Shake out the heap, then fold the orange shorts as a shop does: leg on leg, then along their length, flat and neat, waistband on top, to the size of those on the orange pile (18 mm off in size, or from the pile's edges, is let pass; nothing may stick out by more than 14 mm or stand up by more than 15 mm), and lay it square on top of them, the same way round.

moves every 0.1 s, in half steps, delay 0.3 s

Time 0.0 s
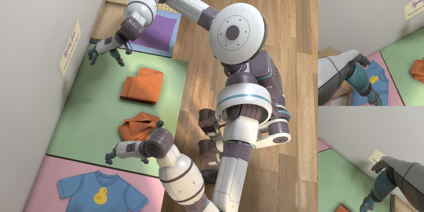C558 R455842521500600500400500505119t521486652i530630654m506630655e517819627 L485841397499600500600501494119t521514652i530370654m506370654e578859337

hold
B499502499
B497505498
B494511496
B490517494
B487523491
B484528489
B482532488
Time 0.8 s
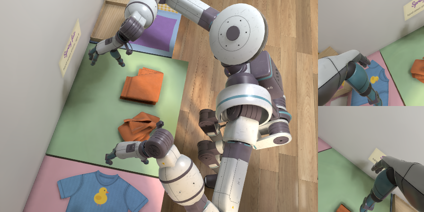C558 R456842521500600500400500506119t521486652i530630654m506630655e519819625 L485841397500600500600500494119t521514652i530370654m506370654e578859335

B480535487
B479537486
B478538485
B478539485
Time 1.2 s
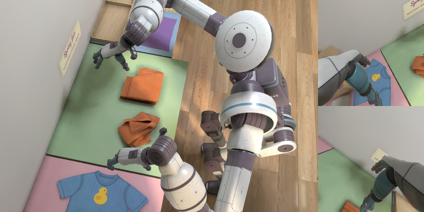C558 R462842515500600500400500509119t521486652i530630654m506630655e528819618 L488841389499600500600501491119t521514652i530370654m506370654e578859326

B478539485
B479538485
B481535486
B482532488
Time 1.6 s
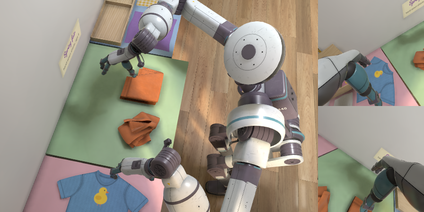C558 R471842505500600500401500513119t521486652i530630654m506630655e541819606 L491841379499600500599501487119t521514652i530370654m506370654e579859312

B484528490
B487523491
B490518493
B493512495
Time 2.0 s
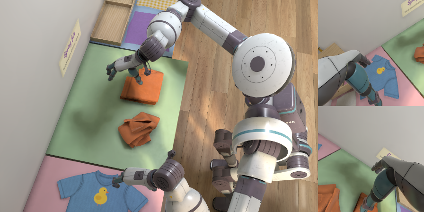C558 R477842498500600501401500516119t521486652i530630654m506630655e552819594 L493841371499600500599501483119t521514652i530370654m506370654e579859299

B496506497
hold
hold
hold
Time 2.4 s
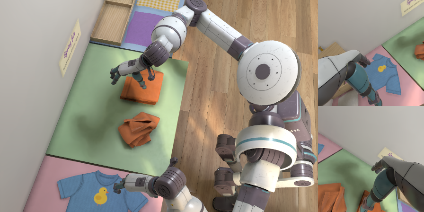C558 R482842492500600501402500519119t521486652i530630654m506630655e558819588 L495841364499600500598501481119t521514652i530370654m506370654e579859292

hold
hold
hold
hold
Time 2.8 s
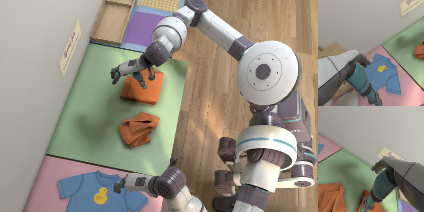C558 R482842492500600500402500519119t521486652i530630654m506630655e559819588 L495841365499600500598501481119t521514652i530370654m506370654e579859292

hold
Ri499500500m500498500
Ri497500500m500476498
Ri494500500m501446482
Ri493500499m502434454
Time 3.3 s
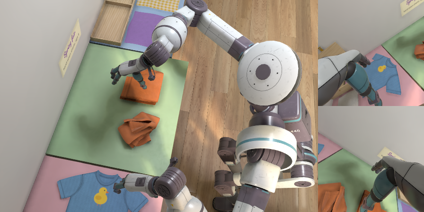C558 R482842492500600500402500519119t521486652i530630654m506630655e559819588 L495841365499600500598501481119t521514652i530370654m506370654e579859292

Rm502453449
Rm502480464
hold
Rm500498492
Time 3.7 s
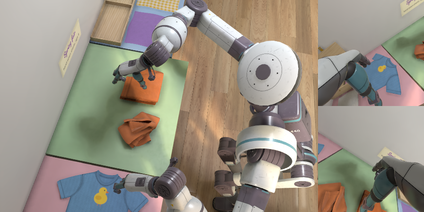C558 R482842492500600500402500519094t521486652i524628654m507574634e559819588 L495841365499600500598501481119t521514652i530370654m506370654e579859292

Rt500502500i500502499m500500494
R504502494
R509504485501502502500t500504501i499500500
R512506479502504504500t500502501i500503499
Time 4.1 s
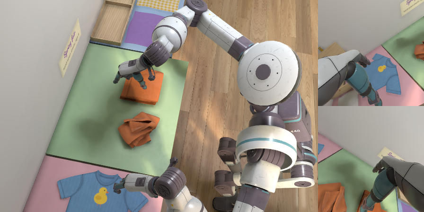C558 R482842492500600500402500519083t521486652i522626654m508554597e559819588 L495841365499600500598501481119t521514652i530370654m506370654e579859292

R514506474503506505500t500502501i500501500
R517508470503506505500t500503501
R519510469503508505500t500501500
R519512469503508507500t500504500i500497500
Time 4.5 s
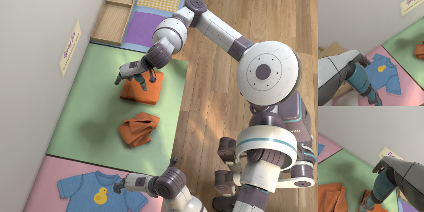C558 R484843490499600501402499520079t522490653i522623655m508555593e558819586 L495841365499600500598501481119t521514652i530370654m506370654e579859292

R520514467503508507500t500503501i500497501
R519516465503506507500t500511502i500489502m500500497e482486480
R521516464503508507500t500502500i500499500m500500501e484464479
R521516464502508508500t500503499i500500499m500500501e486448475
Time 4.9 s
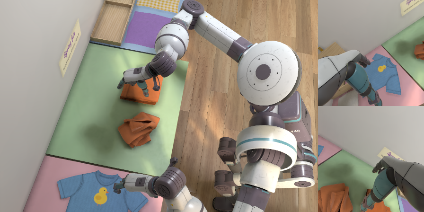C558 R487845484494600503403494525075t522493653i522622655m508555593e554819583 L495841365499600500598501481119t521514652i530370654m506370654e579859292

R523518463502508508500t500498498i500502498e485448472
R523520463503508507500t500503499i500496499e481448465
R523524463503510507500t499504500e479452459 Le502500499
R520522462503510507500t499507500i499495500e479446455
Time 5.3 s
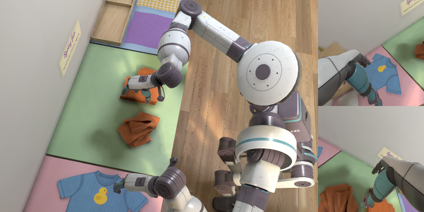C558 R491848477489599505406488530067t522498654i522618656m508554593e550813578 L495841365499600500598501481119t521514652i530370654m506370654e579859292

R523528465503510507500t500505500i500495500e477454451
R521524464504510509500t500507500i500492500e477450451
R522528466504510509500t500504500i500495500e477452440
R520526467502510510500t500506500i500494500e480446437
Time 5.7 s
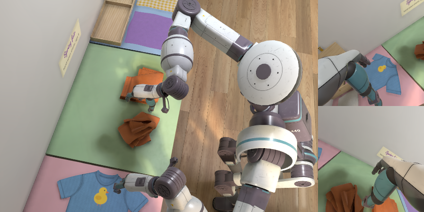C558 R495853469484598508409482536061t521503653i522613655m508555593e546803570 L495841365500600500598500481119t521514652i530370654m506370654e579859292

R521530468503510507500t500508500i500495500e480452432
R519528469503508507500t500510500i500492500e482454431
R519530469503508507500t500509500i500495500e482458427
R518530472503510507500t500503500i500495500e480472428
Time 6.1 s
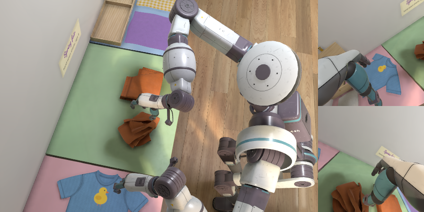C558 R499858463477597512413475542050t521509653i522606655m508555593e542793559 L495841365500600500598500481119t521514652i530370654m506370654e579859292

R516534473505512506500t500503500i500495500e474494430
R515536475505510506500t500503500i500495500e476500434
R513536476505510506500i500495500e482486427
R513534476504510505500t500504500i500495500e484488428
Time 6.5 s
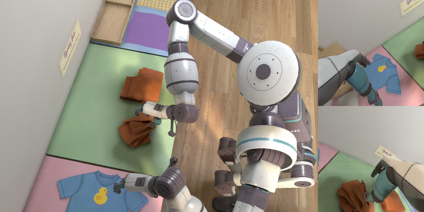C558 R503864457473595515418468547037t521519653i522598655m508555593e538785544 L495841365499600500598501481119t521514652i530370654m506370654e579859292

R514536478504510505500t500504500i500495500e481508436
R512538479504510505500t500504500i500495500e482510438
R509538482504508505500t500504500e489494434
R509534485504508505500t500504500i500497500e493490437
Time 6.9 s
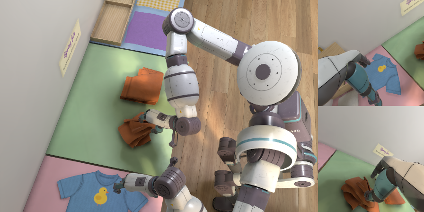C558 R506872452470593521423463552030t521522653i522592655m508554593e534784530 L495841365499600500598500481119t521514652i530370654m506370654e579859292

R509532485504508505500t500501500i500499500e490510445
R509532487504508505500t500508498i501491498m500500498e482538466
R508532488502506504500t500502500i500498500m500499500e482552475
R507530490502506504500t500504500i500498500m500500501e486536475
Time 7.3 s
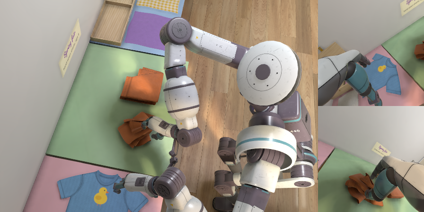C558 R507879449468591525427459555023t521527653i522587655m508554593e531784517 L495841365499600500598500481119t521514652i530370654m506370654e579859292

R505526491502506504500t500504500i500497500m500500499e494514463
R506518493503504503500t501513497i502487497m500500496
Rt500499500i500501500m500500501
Rt500496501i499505501m500500502
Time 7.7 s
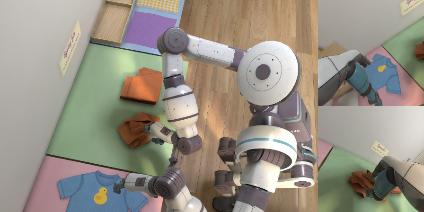C558 R509885447466590528431456558017t521531653i523584654m508554593e528792511 L495841365499600500598501481119t521514652i530370654m506370654e579859292

hold
hold
R500506500
R502510499
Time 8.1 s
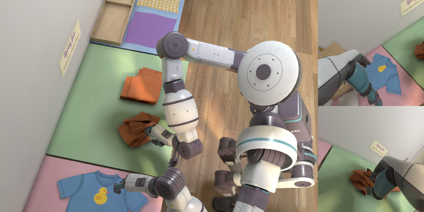C558 R510887446466589530433454559012t522535653i523581654m509554592e527792507 L495841365499600500598501481119t521514652i530370654m506370654e579859292

R502516499
R501518502
R501520502
R501520502
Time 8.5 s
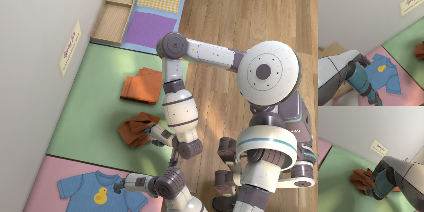C558 R510888446466589530433454559016t521533653i523583655m509554593e527793507 L495841365499600500598501481119t521514652i530370654m506370654e579859292

R501522502
R501522502
R501522502
R500522504
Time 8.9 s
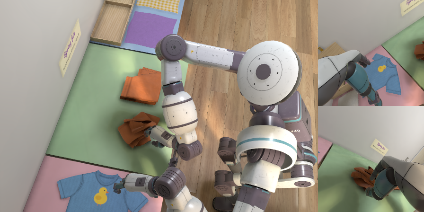C558 R510892446466589530433454559016t521533653i523583655m509554593e526796506 L495841365499600500598501481119t521514652i530370654m506370654e579859292

R498522505
R494518505
R492512506e497516512
R491506509e498512519
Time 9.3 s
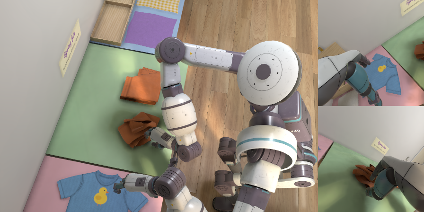C558 R510897447466589530433454559016t521533653i523583655m509554593e526799506 L495841365499600500598501481119t521514652i530370654m506370654e579859292

R488506512e497512523
R486506513e498508521
hold
R495504504t499497501
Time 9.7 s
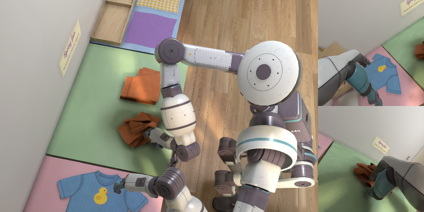C558 R509899448466589530433455559014t522534653i523583655m509554593e525802508 L495841365499600500598501481119t521514652i530370654m506370654e579859292

hold
hold
R497504503t500499500
Rt500505499i501494499m500500499
R495504504t501513497i502487497m500500496
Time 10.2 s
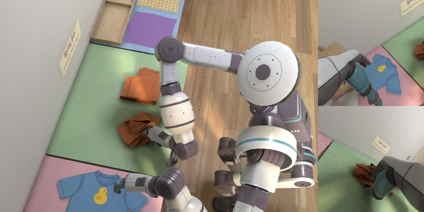C558 R507899449466589530433455559014t522535653i523583655m509554593e525803510 L495841365499600500598501481119t521514652i530370654m506370654e579859292

R495504504t502522494i504479494
Rt503524492i504478492m500500496
R499502503t502518493i503483493m500500496
R497502503t501515495i502486495m500500496
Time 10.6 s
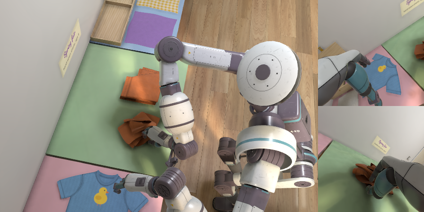C558 R506900450466589530433455559001t522543651i524574653m509554590e525803510 L495841365499600500598501481119t521514652i530370654m506370654e579859292

Rt501516494i502485494m500500496e499508507
R496502502i502484494m500500496
R496502502m500500496
R496500502t502516494i503484494m500500496
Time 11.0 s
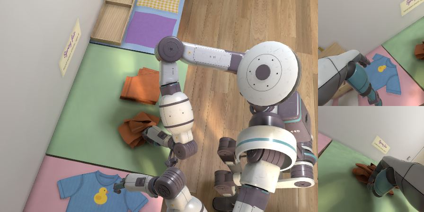C558 R506900450466589530433454559000t523550650i526568652m509554585e525803511 L495841365499600500598501481119t521514652i530370654m506370654e579859292

R497502503t502518493i503483493m500501497
R497502503t503520492i504481492
R497502503t503521492i504480492m500501499
R496502502t502522491
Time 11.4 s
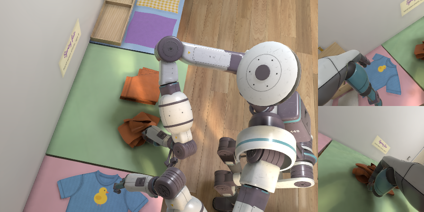C558 R505900451466589530433454559000t522550650i525567652m509554581e525804512 L495841365499600500598501481119t521514652i530370654m506370654e578859292

R496502502e500508504
Rt503519492
Ri493488494
Rt507511496
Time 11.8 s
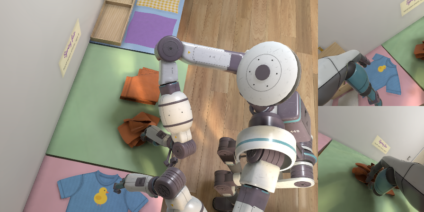C558 R505901451466589530433454559000t519555649i536561651m509556579e525804512 L495841365499600500598501481119t521514652i530370654m506370654e578859292

Ri495488494
Rt510511496i498484492
hold
hold
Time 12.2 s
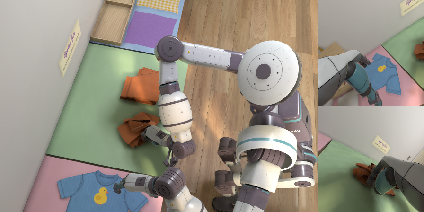C558 R505901451466589530433454559000t514562646i531561651m509556579e525805513 L495841365499600500598501481119t521514652i530370654m506370654e579859292

Ri501482491
Rt512512496
R503490497499500498500
R504478494499498498500
R505466491497496497500
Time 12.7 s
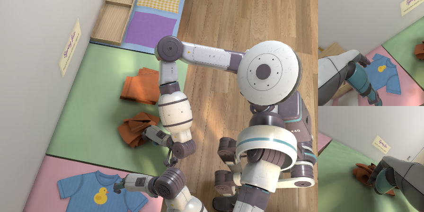C558 R505901451466589530433454559000t512562646i528561651m509556579e525805513 L495841365499600500598501481119t521514652i530370654m506370654e579859292

R505460491497496497500
R504456494497494497500
R501456497498492496500e511458519
R500456500497490495500t512513495
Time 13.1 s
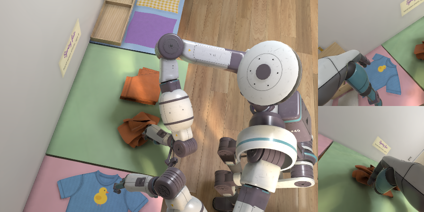C558 R505896450467590528431456558000t512562646i528560651m509556579e525803514 L495841365499600500598501481119t521514652i530370654m506370654e579859292

R500454500497488495500
R499454503497488495500
R496454502496488495500e519460531
R495458503497488497500
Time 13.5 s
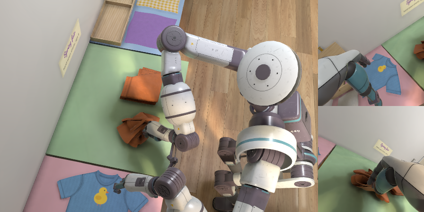C558 R506888449467591525427459555000t512562646i528560651m509556579e527796518 L495841365499600500598501481119t521514652i530370654m506370654e579859292

R494460501497486497500
R495464503498488496500
R493468503498488496500
R493474503497490497500
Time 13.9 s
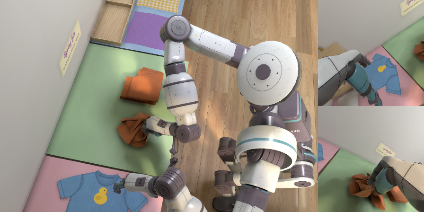C558 R505878449468593520421462549000t512562646i528560651m509556579e531788525 L495841365499600500598501481119t521514652i530370654m506370654e579859292

R492478502497492497500
R495488503
Re504490505
R500500500
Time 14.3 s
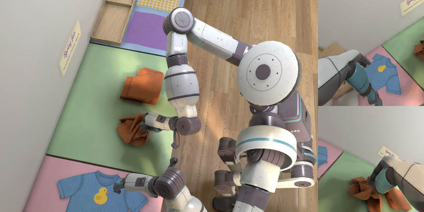C558 R504872450469594516417465543000t512562646i528560651m509556579e534783532 L495841365499600500598501481119t521514652i530370654m506370654e579859292

hold
hold
hold
hold
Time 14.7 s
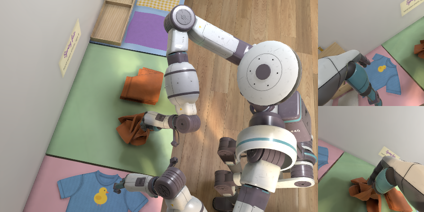C558 R503871450469594515416466542000t512562646i528559651m509556579e535782534 L495841365499600500598501481119t521514652i530370654m506370654e579859292

hold
R498486501500496500500 L499498503502502499500t500499500i500501500m500501500e503494497
R495472504500494500500 L497496508504504500500m500502500e506488493
R493460508501494502500 L498494510507504501500t500496501i500503501m500503500e502494499
R493456510501494502500 L497494512509506500500t500499501i500501501e500504500
R493452508500492500500 L495494513509506500500e494508505
R491450509500492500500 L495494513508506498500t500498500i500502500m500502500e490510507
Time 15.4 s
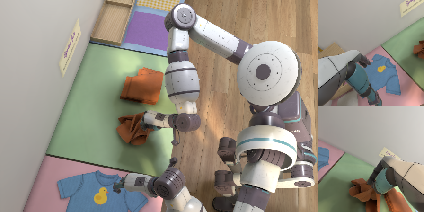C558 R503869450469594514415466540000t512562646i528559651m509556579e537780536 L495841365500600501598501479119t521512652i530372654m506371654e579857291

R490446511501492502500 L495492513509508500500t500498501e491512509
R490442511501490502500 L496492515511508499500t500497501i500498499
R490440511501490502500 L494492516511508499500t500499501i500496499
R488438512498490501500 L494490516511508499500t500495501i500497499m500502500
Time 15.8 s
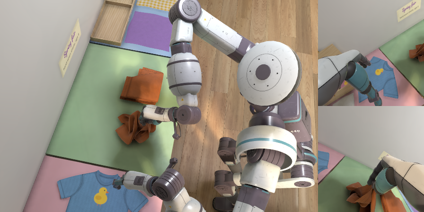C558 R501859452468594513413465536000t512562646i528559651m509556579e541774541 L494840368500600507597502476117t522511652i530376655m506373654e578858292

R487436515498490501500e525504554 L493492519511508499500t500501500i500495499
R488434517501490502500e523508555 L493492519513508500500t500498499i500500499m500505500
R487434519501488502500 L493492519513510500500t500498499i500502499
R488432517501488502500e528502551 L492492517513510499500t500496499i500501499m500504500
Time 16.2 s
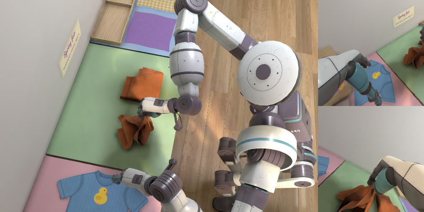C558 R499849454466593512412464530000t512562646i528559651m509556579e547769549 L493838371500599513596503471112t522508654i530377656m506374654e576860293

R488430517499488503500e523514551 L493490519513510499500t500498500i500499499
R487430519500488504500e516530550 L491490519513508500500t499497500i500502499m500503500
R486432522500488504500e520522544 L492492521513510500500i500505500m500503500
R488432521501488506500e519522542 L492492521513510499500t500496500m500504500
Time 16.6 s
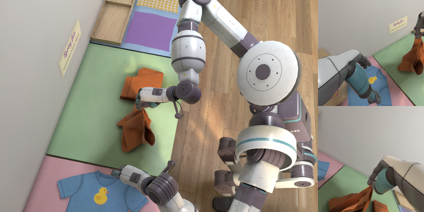C558 R497834457465593509410463522000t512562646i528559651m509556579e553770560 L492836376502597523593506464105t522504653i530378655m506380654e574864296

R488430521500488509500 L493490519513510499500t500498500m500501500
R488432521500488509500e522516538 L493490519513508500500t500492501i500505501m500502500
R489432523500490509500e525508535 L494490520513510500500t500498500i500501500
R489434523500490509500e519520535 L491490519513510500500t500497500i500504500m500505500
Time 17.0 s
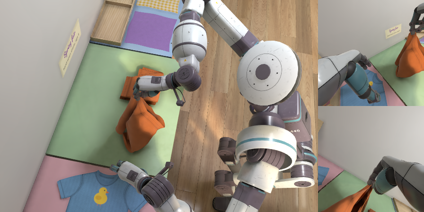C558 R494820461461592506409461514000t512562646i528559651m509556579e557774569 L490834380504595531591509459098t521500653i530382655m506383654e570867299

R489434523500488509500 L491492519513510499500
R489436523499488507500 L491494519513508499500t500498500i500504500m500505500
R489436523499490507500 L494492520513508499500t500498500i500504500
R489438523499490507500 L495492518513510500500t500495500i500502500
